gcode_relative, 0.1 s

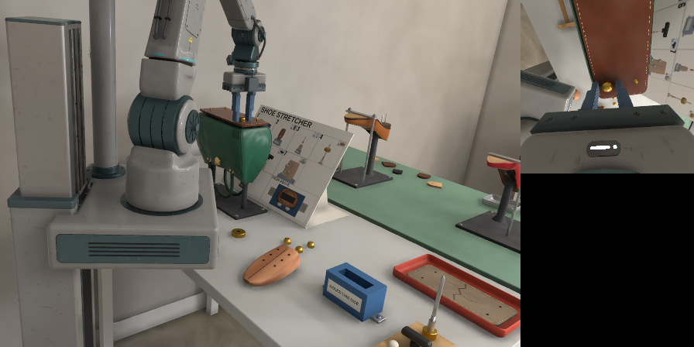R 254 360 288, 1 0 -100, 89 45 1, 30. Base. Camera 104 -886 555, 16 93 -32, 99 -14 9

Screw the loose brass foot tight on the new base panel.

G91 G1 X-0.4 Y0.1 Z-0.8 A0.0 B-0.1 C12.1 S29.8
